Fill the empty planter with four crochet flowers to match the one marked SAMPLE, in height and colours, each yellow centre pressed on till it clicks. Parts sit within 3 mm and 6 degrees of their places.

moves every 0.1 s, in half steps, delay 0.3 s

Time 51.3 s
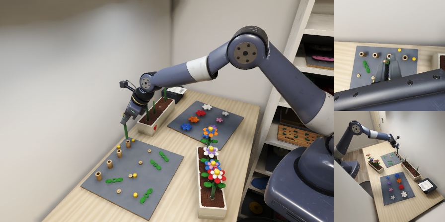C536 R456637425445583508515501599007e556546388

R566502597500520500500
R564502597500522500500
R563504598500522500500
R560504602500522500500
R556506604500520500500
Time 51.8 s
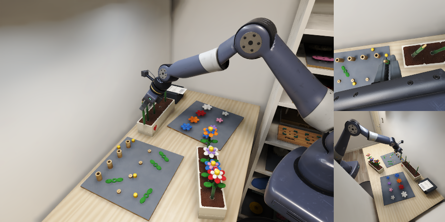C536 R473638451447583519534500594007e563545398

R552508604502520499500
R544508606503522501500
R532510605501520502500
R513510589500516500500
R497510566500512500500
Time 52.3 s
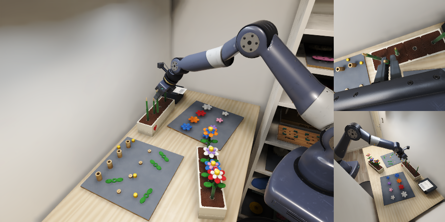C536 R488640478452583529552500586007e568551410

R491506536502508499500
R493502517503506501500
hold
R500498500
hold
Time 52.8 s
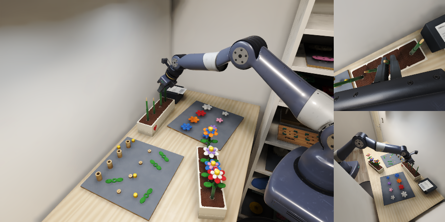C536 R489643497456583534562500579007e567563417

hold
hold
hold
R501498497
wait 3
R500508500
R500516500
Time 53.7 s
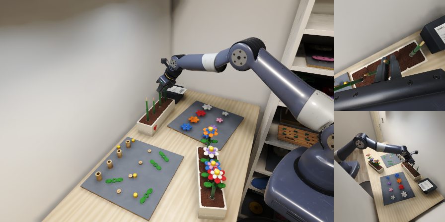C536 R489643497456583535562500578007e566564417

R502520499
R502516499
R502514499
R502512499
hold
hold
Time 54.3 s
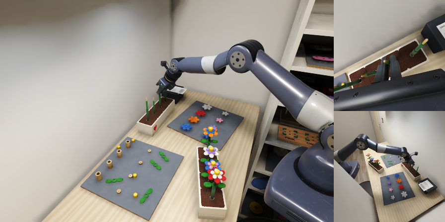C536 R488647497456583535562500578007e566566417

R502498499
hold
R502502499
R502516499
R502530499
R502534499
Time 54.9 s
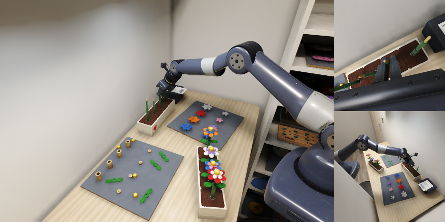C536 R488649497456583535562500578007e565567418

R502530499
R502522499
R502510499
R504504498
R504502498500500500517
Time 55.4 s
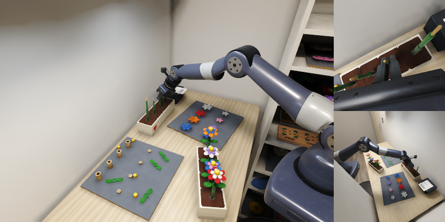C536 R488657497456583535562500578007e564572419

hold
R502498499
hold
R504496498
R511490490
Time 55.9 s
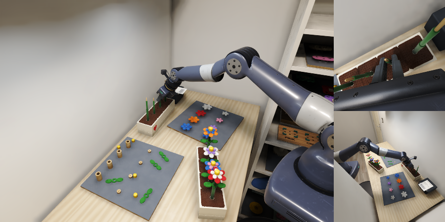C536 R488658497456583535562500578023e564572419

R524482481
R549474460498504501500
R573472436497506499508
R580468422499508498500
R577468417499508498500
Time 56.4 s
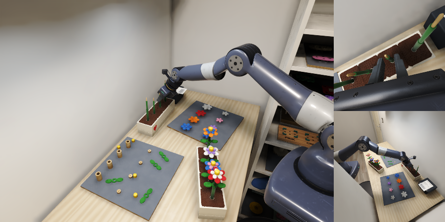C536 R492656494456583535563500578024e567563417

R568466412497508499500
R560464410496508497500
R548464404496508497500
R537462399497508499500
R521462395499506498500
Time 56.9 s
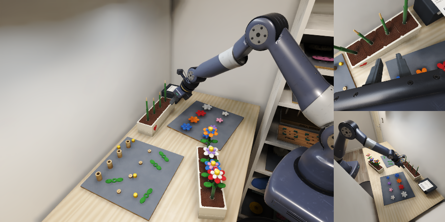C536 R511647473459583537568501573032e577537404

R504466393499506498500
R484474392497508499500
R467484394497508499500
R451504402496508497500
R440524412497508499500
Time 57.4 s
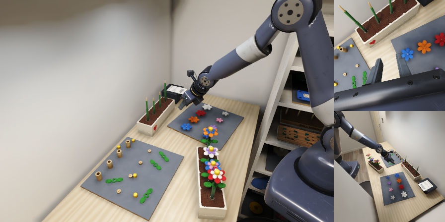C536 R517638445463584539573500568032e581523385

R439550428497508499500
R442568442497508499500
R452586457497508499500
R462596470497508499500
R474606479497508499500
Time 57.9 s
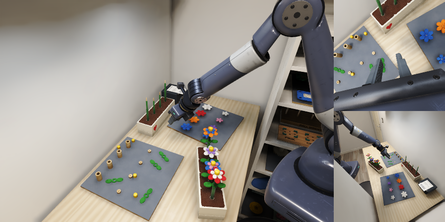C536 R503644422468586541578500562032e567529376

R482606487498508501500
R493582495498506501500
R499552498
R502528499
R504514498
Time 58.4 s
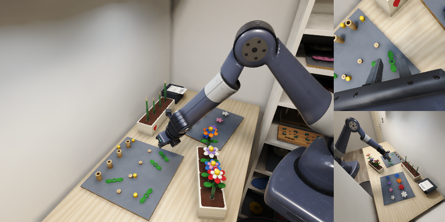C536 R494671416472586542583500556032e550548378

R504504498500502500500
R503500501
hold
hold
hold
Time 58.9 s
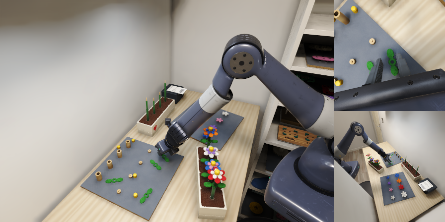C536 R494677416473587542584500555032e548551378

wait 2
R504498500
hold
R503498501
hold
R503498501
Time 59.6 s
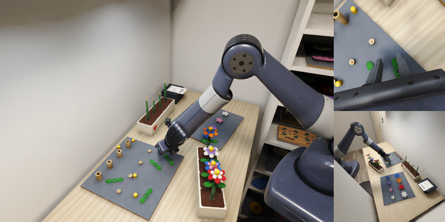C536 R494677416473587542584500555032e548551378

R514500493
R533506477498504501500
R538514472
R521522485500502500500
R507524496500502500496
R502520499
R502512499500500500497
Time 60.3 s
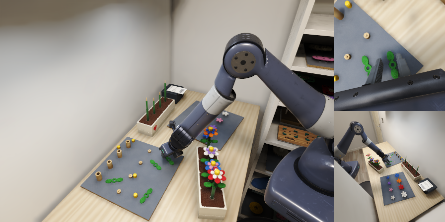C536 R500679412473587542585500553032e547551377

R502508499
R503504501
R503504501500500500496
hold
R500504500498500501496
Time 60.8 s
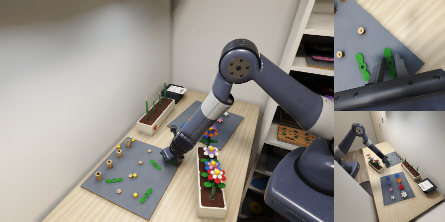C536 R500683412474587543585500553025e546554377

hold
R500504500498500501496
hold
hold
hold
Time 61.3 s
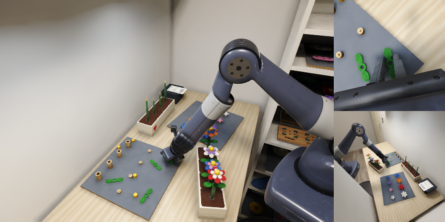C536 R500683412474587543585500552020e546554377

R500490500500500500490
R499470503500498500500
R498436519501492502500
R496412540501486502500
R491408563500482500500
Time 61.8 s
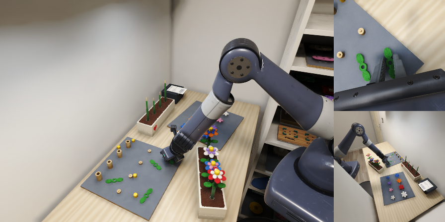C536 R499681412474587543585500553020e547552377

R488418578500482500500
R485428590501480502500
R485436595500480500500
R486442597502480499500
R484446598503478501500
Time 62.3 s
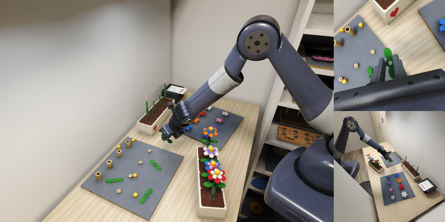C536 R496659429467587538576500565020e560539385

R483452600503478501500
R481456601502480499500
R479460600500480500500
R478462603500478500500
R474470605502478499500
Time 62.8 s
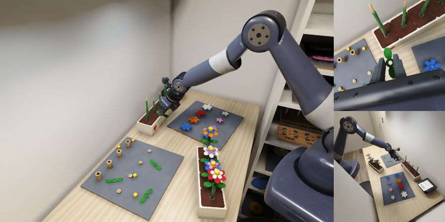C536 R491646456461587531562500579020e566541397

R473478598503480501500
R476490572501486502500
R483498542501492502500
R489502519
R494502510500498500500
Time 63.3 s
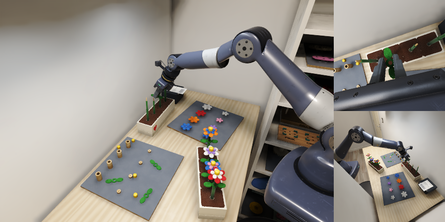C536 R484639481456587523547500588020e565557411

R497500504500498500500
R500500500
hold
hold
hold
